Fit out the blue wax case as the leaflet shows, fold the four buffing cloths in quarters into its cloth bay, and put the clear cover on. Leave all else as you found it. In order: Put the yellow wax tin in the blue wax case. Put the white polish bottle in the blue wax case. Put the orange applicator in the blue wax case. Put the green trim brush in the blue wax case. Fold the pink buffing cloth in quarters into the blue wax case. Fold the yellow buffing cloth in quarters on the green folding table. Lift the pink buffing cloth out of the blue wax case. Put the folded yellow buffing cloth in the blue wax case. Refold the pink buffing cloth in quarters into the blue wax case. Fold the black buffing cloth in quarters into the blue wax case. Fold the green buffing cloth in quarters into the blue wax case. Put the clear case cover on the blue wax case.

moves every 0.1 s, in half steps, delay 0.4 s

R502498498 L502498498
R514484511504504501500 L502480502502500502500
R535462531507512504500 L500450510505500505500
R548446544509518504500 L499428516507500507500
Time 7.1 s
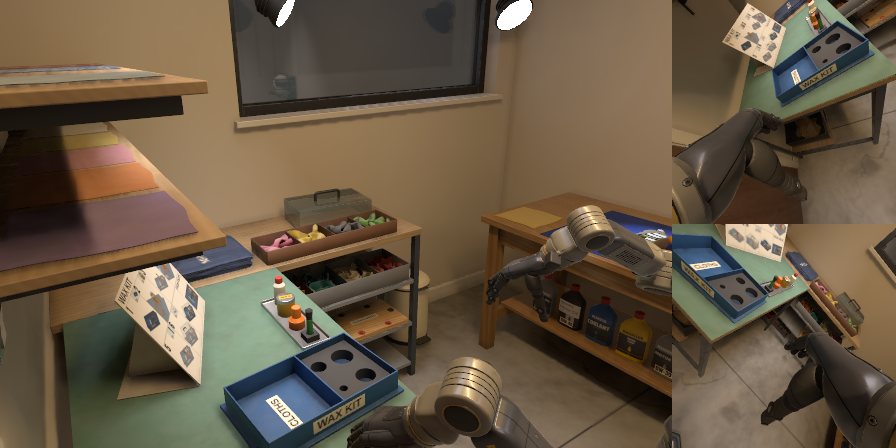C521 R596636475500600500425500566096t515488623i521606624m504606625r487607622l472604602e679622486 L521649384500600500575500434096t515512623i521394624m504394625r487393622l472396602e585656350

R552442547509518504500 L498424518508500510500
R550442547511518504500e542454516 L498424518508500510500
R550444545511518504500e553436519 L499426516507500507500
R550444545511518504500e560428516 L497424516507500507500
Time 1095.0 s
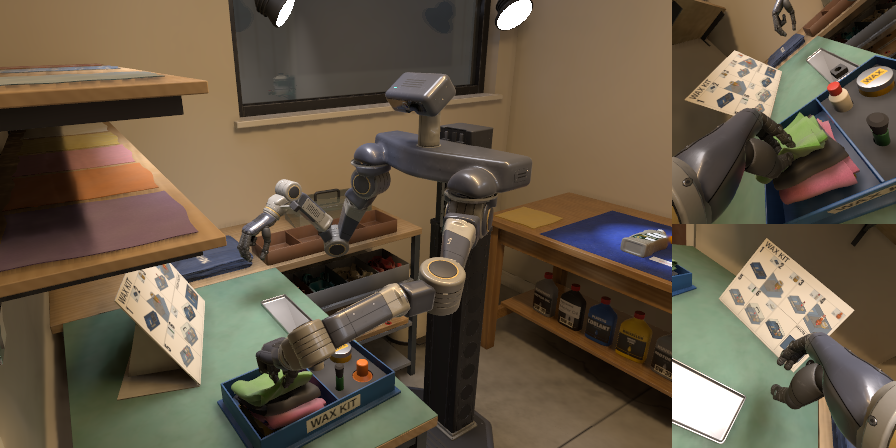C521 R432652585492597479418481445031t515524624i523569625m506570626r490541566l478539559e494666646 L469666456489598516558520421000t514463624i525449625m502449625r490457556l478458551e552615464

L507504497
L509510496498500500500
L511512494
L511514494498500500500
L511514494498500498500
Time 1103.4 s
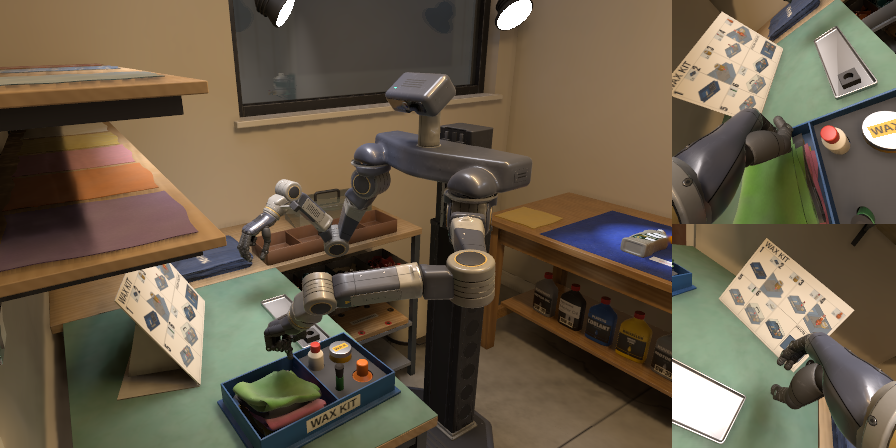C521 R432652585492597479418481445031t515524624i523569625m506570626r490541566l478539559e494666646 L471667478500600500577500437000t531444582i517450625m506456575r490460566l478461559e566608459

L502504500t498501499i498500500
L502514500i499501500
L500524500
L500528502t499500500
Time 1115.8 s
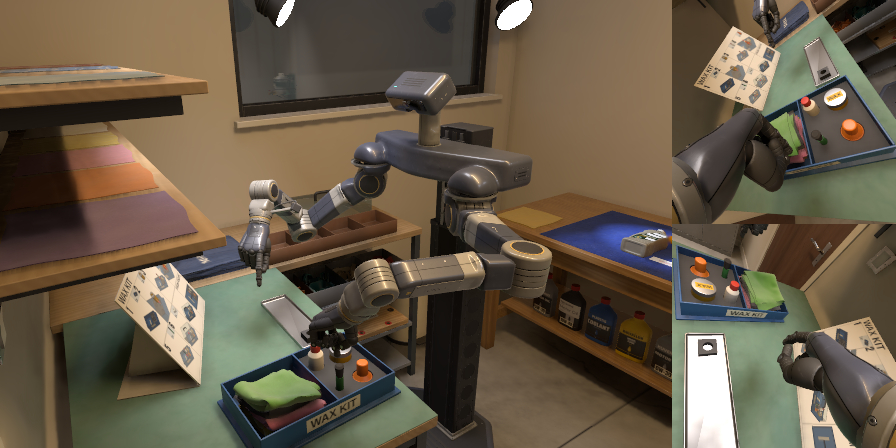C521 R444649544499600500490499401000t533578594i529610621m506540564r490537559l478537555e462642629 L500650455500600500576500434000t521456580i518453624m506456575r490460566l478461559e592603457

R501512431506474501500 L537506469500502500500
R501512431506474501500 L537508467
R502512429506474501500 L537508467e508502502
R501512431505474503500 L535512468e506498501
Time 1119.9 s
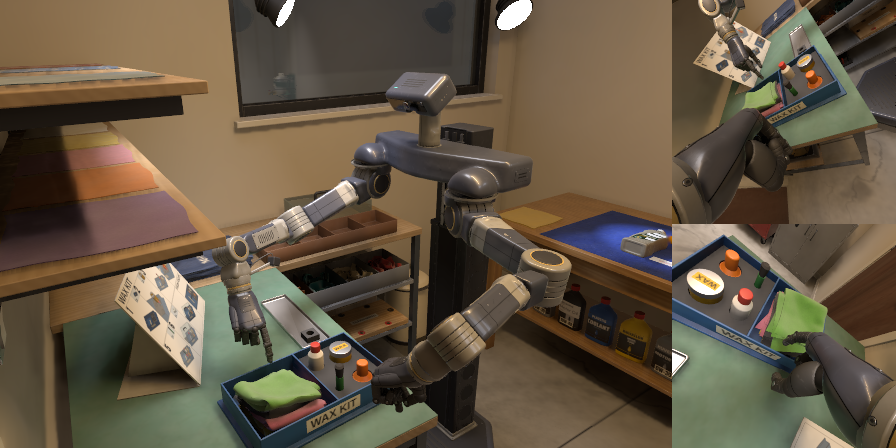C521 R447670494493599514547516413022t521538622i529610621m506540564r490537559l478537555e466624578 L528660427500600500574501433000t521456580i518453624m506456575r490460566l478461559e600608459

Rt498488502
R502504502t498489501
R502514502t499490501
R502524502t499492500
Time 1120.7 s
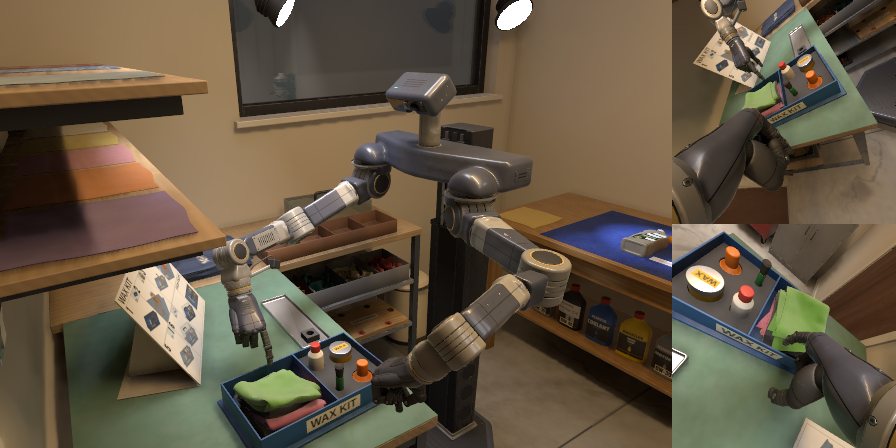C521 R447673494493599514547516413045t516515625i529610621m506540564r490537559l478537555e467625578 L528660427500600500574501433000t521456580i518453624m506456575r490460566l478461559e600608459

R501520504
R502516502
R502514502
R501512504
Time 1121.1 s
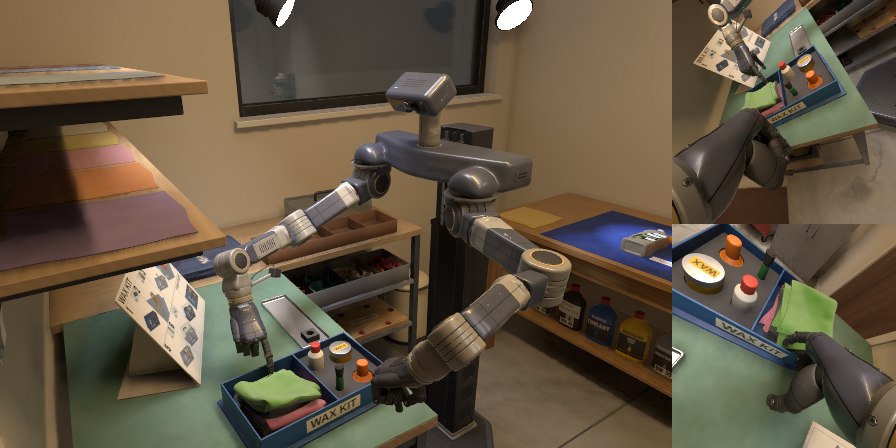C521 R447680494493599514547516413053t515507624i529610621m506540564r490537559l478537555e468627578 L528660427500600500574501433000t521456580i518453624m506456575r490460566l478461559e600608459

R501508504
R501504504
hold
hold
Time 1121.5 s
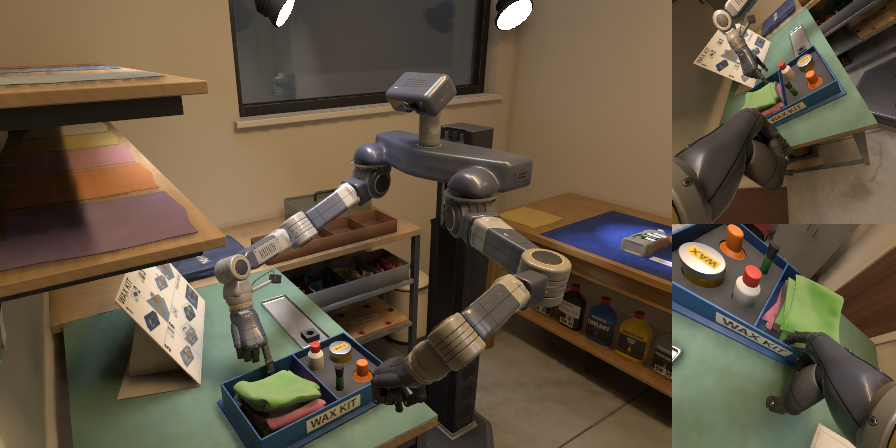C521 R447683494493599514547516413053t515507624i529610621m506540564r490537559l478537555e469628577 L528660427500600500574501433000t521456580i518453624m506456575r490460566l478461559e600608459

hold
R504498501
R506500501
R510500502
R511498504
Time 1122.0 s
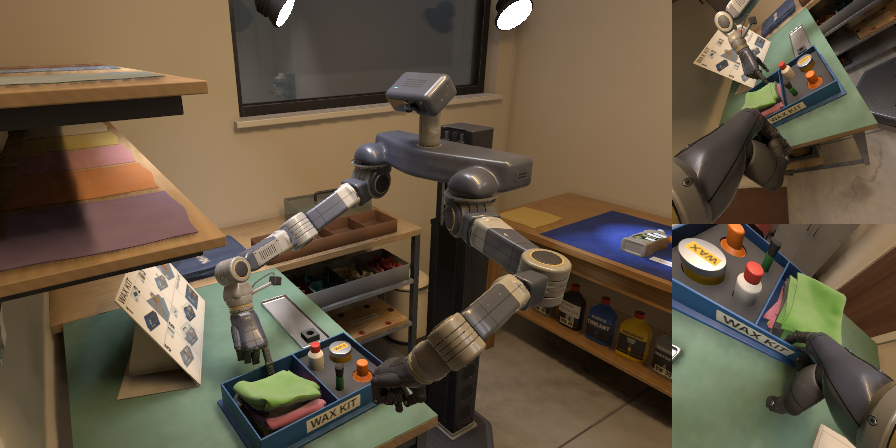C521 R447683494493599514547516413053t515507624i529610621m506540564r490537559l478537555e469629577 L528660427500600500574501433000t521456580i518453624m506456575r490460566l478461559e600608459

R509498506e497500505
R509498508e495500507
R509498508 Le496494499
R511498506
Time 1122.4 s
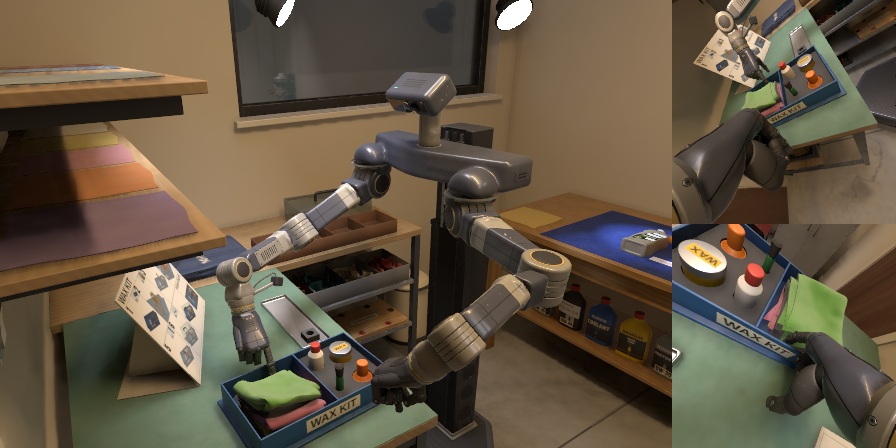C521 R448684494493599514547516413053t515507624i529610621m506540564r490537559l478537555e469630578 L528660427500600500574501433000t521456580i518453624m506456575r490460566l478461559e600608459

hold
hold
hold
R505496505
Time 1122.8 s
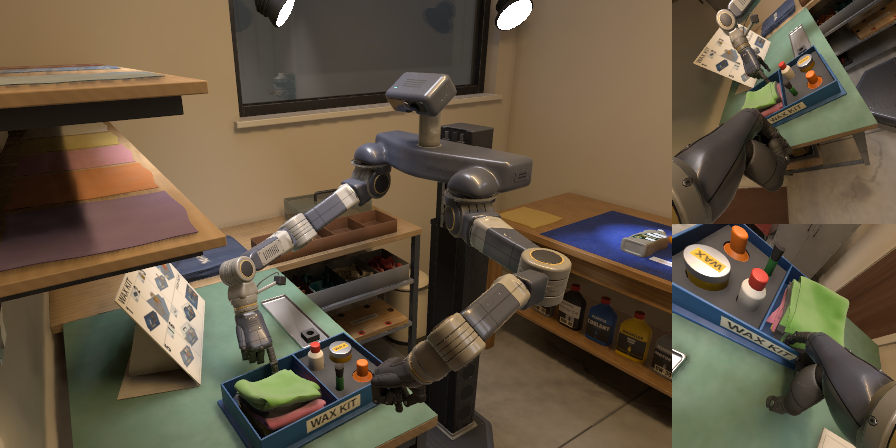C521 R450683495493599514547516413053t515507624i529610621m506540564r490537559l478537555e468630580 L528660427500600500574500433000t521456580i518453624m506456575r490460566l478461559e600607459

R507496507
R509496508
R509494508
R507494507
R505494507
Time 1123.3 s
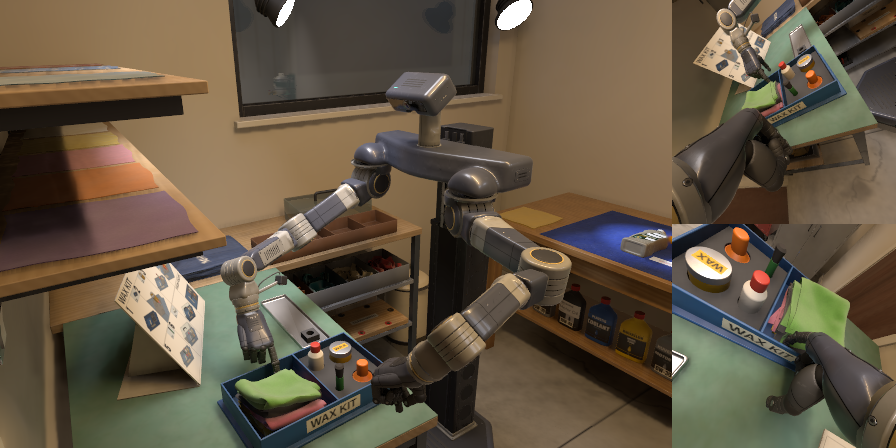C521 R451683495493599514547516413053t515507624i529610621m506540564r490537559l478537555e467631581 L528660427500600500574501433000t521456580i518453624m506456575r490460566l478461559e600607459

hold
R503498505
hold
hold
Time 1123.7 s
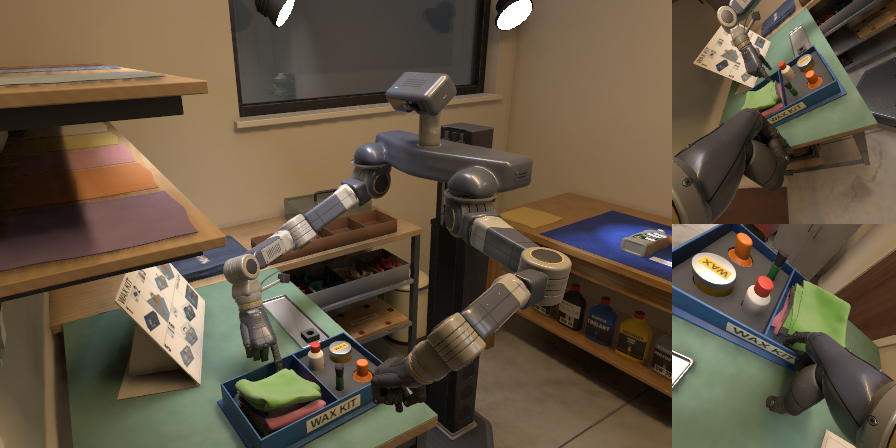C521 R452682496493599514547516413053t515507624i529610621m506540564r490537559l478537555e467632582 L528660427500600500574501433000t521456580i518453624m506456575r490460566l478461559e600607459

R499496506
R496490507
R496484509
R496478509
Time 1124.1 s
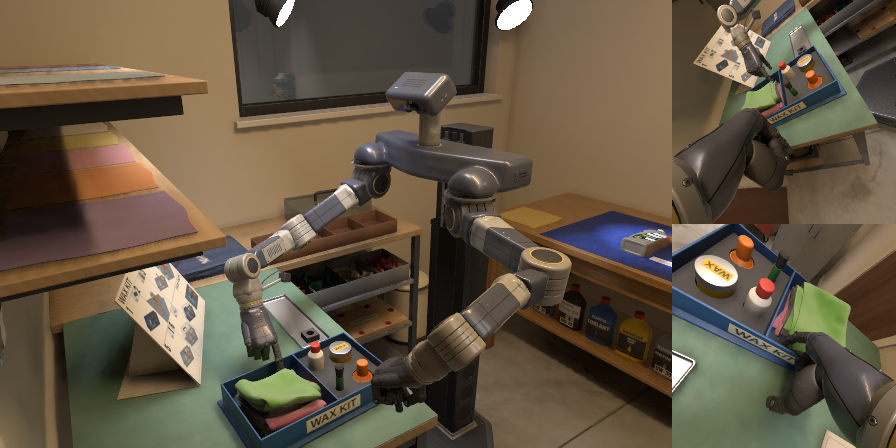C521 R452682496493599514547516413053t515507624i529610621m506540564r490537559l478537555e467632583 L528660427500600500574501433000t521456580i518453624m506456575r490460566l478461559e600607459

R497472505
R499466504
R501460506
R500454508
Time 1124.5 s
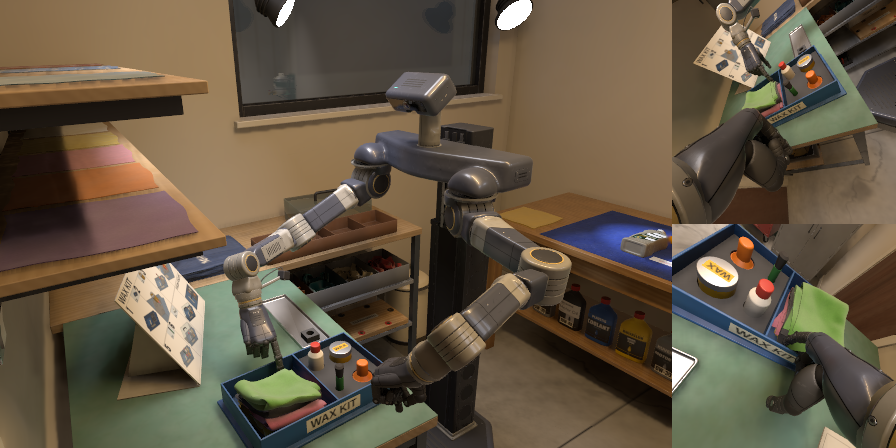C521 R452679497493599514547516413053t515507624i529610621m506540564r490537559l478537555e466631584 L528660427500600500574501433000t521456580i518453624m506456575r490460566l478461559e600607459

R500452510
R498456508
R499474506
R501490504
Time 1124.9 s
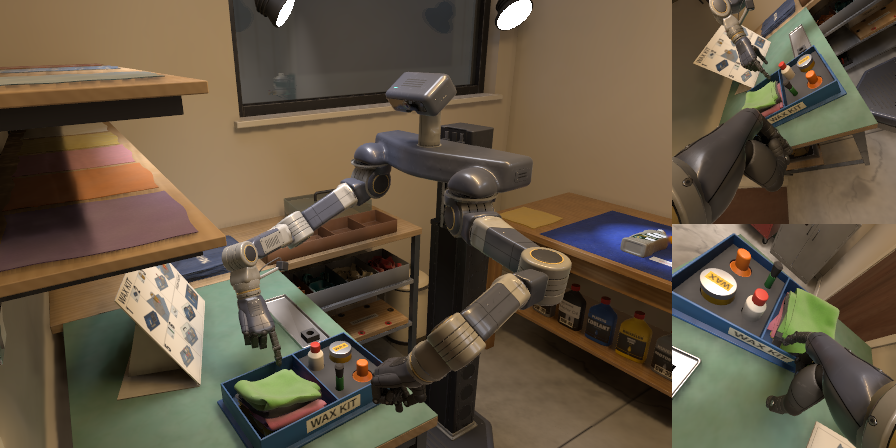C521 R451671498493599514547516413053t515507624i529610621m506540564r490537559l478537555e464629584 L528660427500600500574501433000t521456580i518453624m506456575r490460566l478461559e600607459

hold
hold
R502498502 L500496502
R502492502e498486500 L500490502
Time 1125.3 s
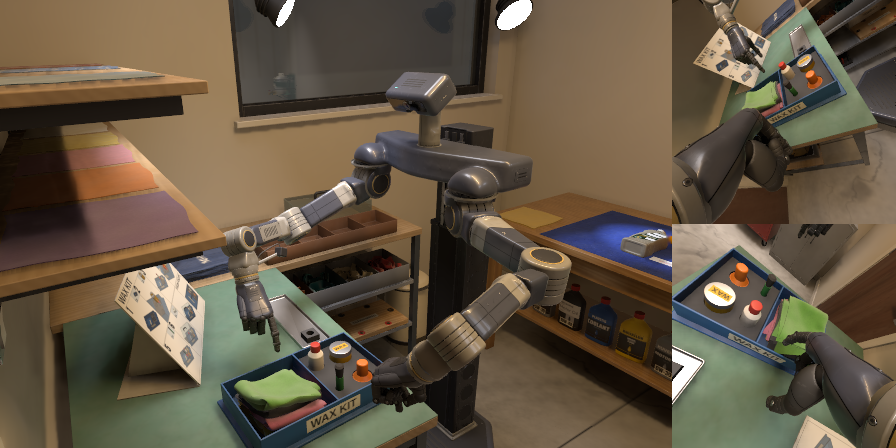C521 R451665499493599514547516413053t515507624i529610621m506540564r490537559l478537555e463626584 L528660427500600500574501433000t521456580i518453624m506456575r490460566l478461559e600607459

R502478502e498474500 L501478504e494478499
R501464504e500464498 L501464504e496464499
R501452504e501456496 L502452502e494458499
R501448504e501454496 L502446502e494456499
R502452502e501456496 L501452504e494458499
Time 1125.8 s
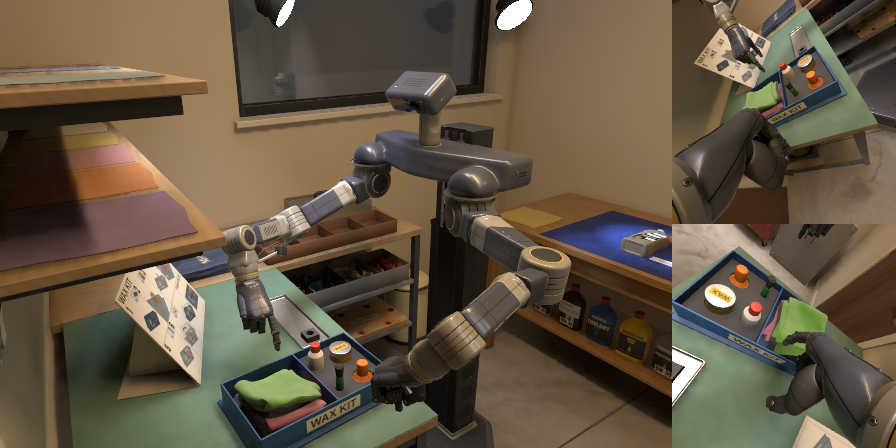C521 R451663499493599514547516413053t515507624i529610621m506540564r490537559l478537555e463624585 L527658427500600501574501433000t521456580i518453624m506456575r490460566l478461559e600605459

R500458502e501458496 L501458504e494462499
R500464502e501462496 L502462502e494466499
R502468502e502466498 L500466502e492468498
R501466504e502466498 L499466504e492466498
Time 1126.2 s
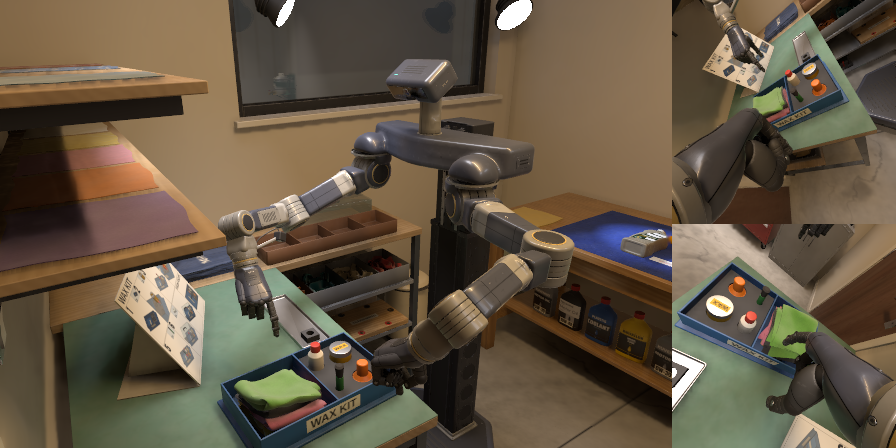C521 R451653499493599514547516413053t515507624i529610621m506540564r490537559l478537555e463614585 L527647427500600500574501433000t521456580i518453624m506456575r490460566l478461559e600596459

R501462504e502462498 L501462504e494464499
R501458504e503458496 L501458504e494462499
R502454502e501456496 L502454502e492458498
R502462502e501462496 L501462504e494464499
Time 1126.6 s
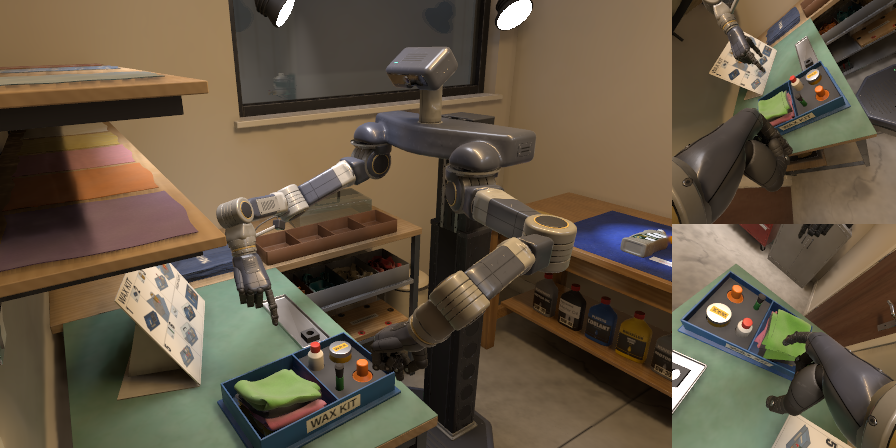C521 R451645499493599514547516413053t515507624i529610621m506540564r490537559l478537555e463607585 L527640427500600501574501433000t521456580i518453624m506456575r490460566l478461559e600588459

R501468504e503466496 L501466504e494470499
R501472504e504466499 L500472502e492468498
R502482502e502474498 L502482502e492476498
L501494504
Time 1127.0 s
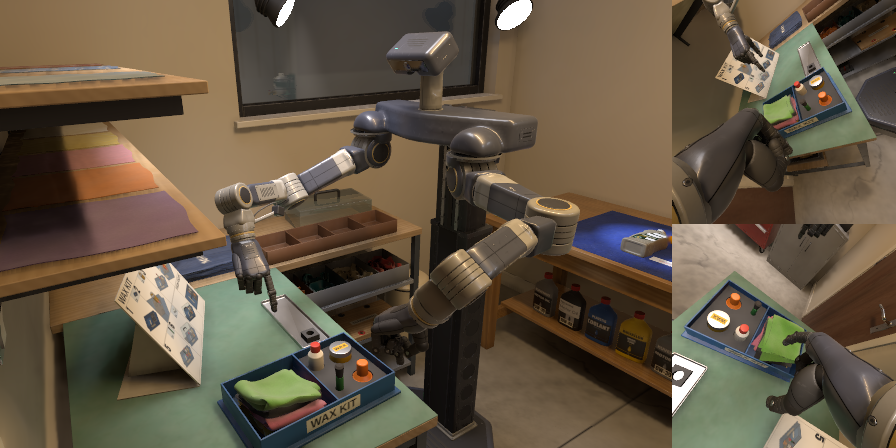C521 R451637499493599514547516413053t515507624i529610621m506540564r490537559l478537555e462598584 L528631427500600500574501433000t521456580i518453624m506456575r490460566l478461559e600579459

hold
hold
hold
R501496504
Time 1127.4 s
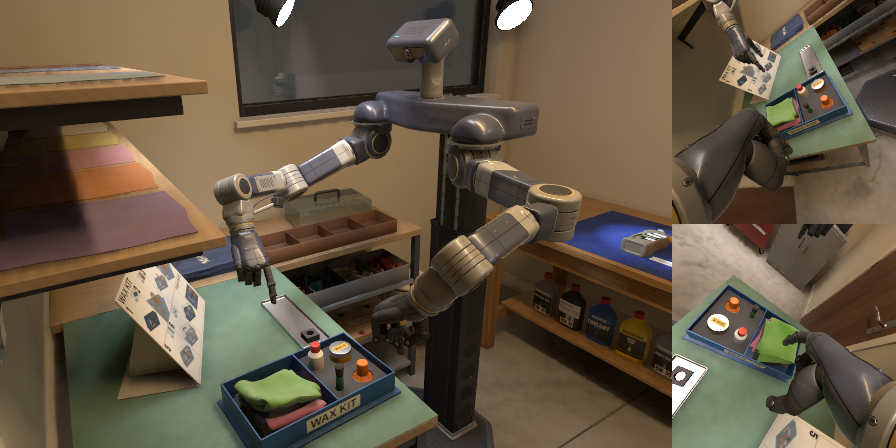C521 R451633499493599514547516413053t515507624i529610621m506540564r490537559l478537555e463593585 L528627427500600500574501433000t521456580i518453624m506456575r490460566l478461559e600575459

Ri499500500m500500501
Rt500496500i498499501m500498512
Rt500489501i496497503m499510541r500501501l500501501
Rt500484499i496496503m500541557r500501503l500501503
Rt500486498m500565546r500502506l501501502
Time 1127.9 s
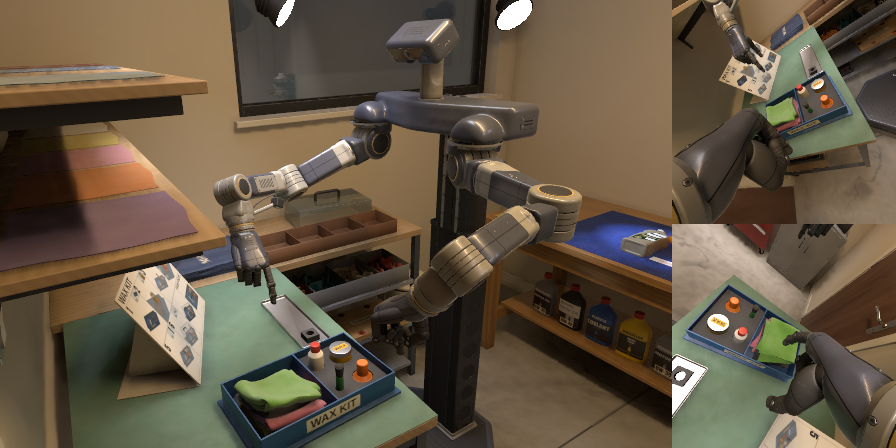C521 R451633499493599514547516413053t515507624i529610621m506540564r490537559l478537555e463593585 L527627427500600500574501433000t521456580i518453624m506456575r490460566l478461559e600575459

Ri498498501m501556521l501501504
Rm502531503
Rm501511499l501500501
Rr500501501l500501501
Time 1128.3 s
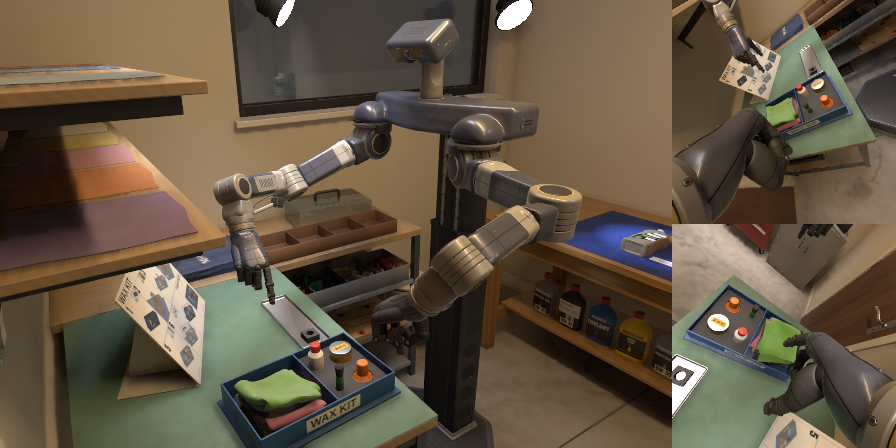C521 R451633499493599514547516413075t515494625i525607624m504561616r490538561l478538556e463593585 L527627427500600500574501433000t521456580i518453624m506456575r490460566l478461559e600575459

Rt500504501i500498501m500499500
R498500520498506500500t500515501i500490501m500489500
R492500541496514499500t500516501i500489501m500488500
R486500569496524499500t500513500i500488500m500488500
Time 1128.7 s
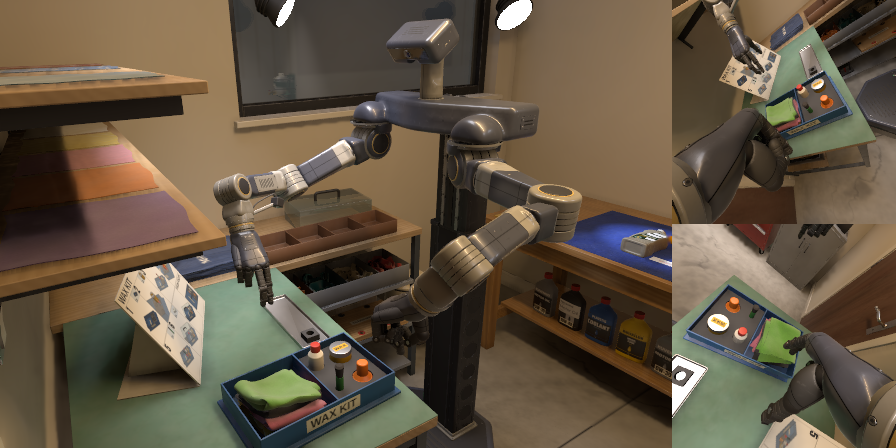C521 R451633499493599514547516413096t515488623i524606624m506606625r491540565l479538559e463593585 L527627427500600500574501433000t521456580i518453624m506456575r490460566l478461559e600575459

R485498589494530499500t500511500i500489500m500488500
R483500598494534499500t500507500i500488500m500488500
R480500600495534497500t500508500i500498500m500498500l500500499
R481500598495534497500t500501500i501500500m500499500l501500500e512538592 L502498502
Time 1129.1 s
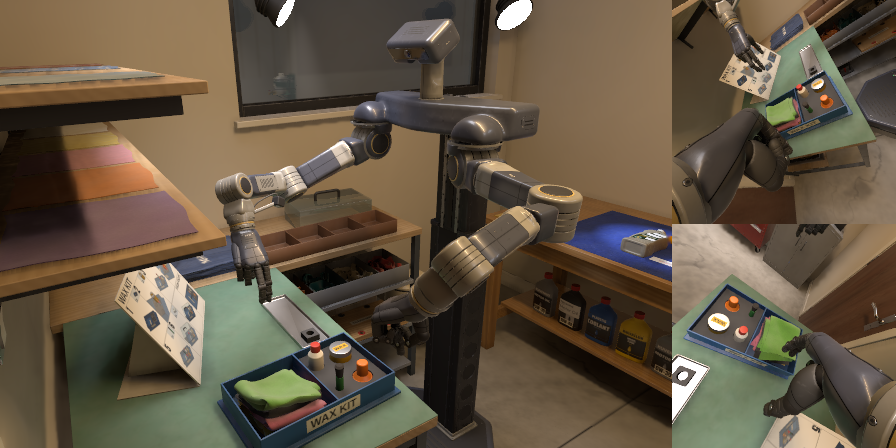C521 R450633504494599513541514410078t515503624i524595626m506595625r491540566l478539560e460599594 L528627427500600501574501433000t521456580i518453624m506456575r490460566l478461559e600575459

R481500596494534499500t500501500i500499500m500499500
R481502596496534499500t501505500i500495500m500494500r500500499l500500499
R479502596496536499500t500499500i499500500m500499500l500500499
R477500595498536500500i500498500m500499500r499500500l500499500
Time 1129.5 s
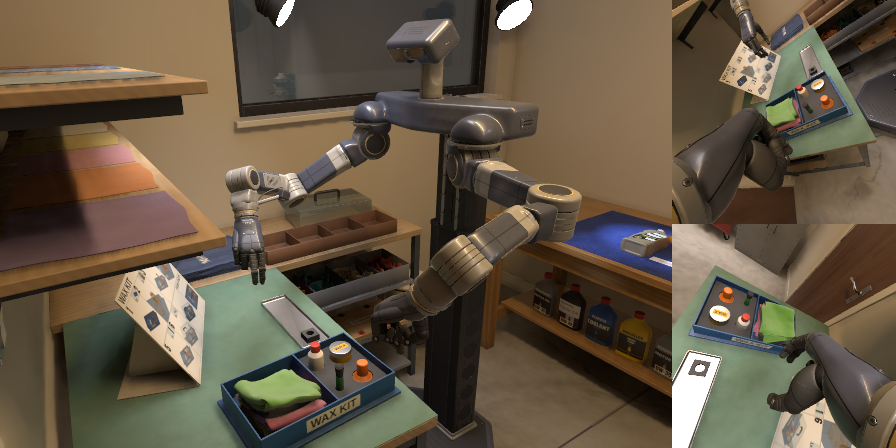C521 R445633528499600508513508401059t515513624i524586626m506586625r491540566l479539559e461610616 L527627427500600501574501433000t521456580i518453624m506456575r490460566l478461559e600575459

R478500591498534500500i500499500l500500501e535524560
R477498587500534500500r500500501
R477498587500534500500
R475498587500534502500
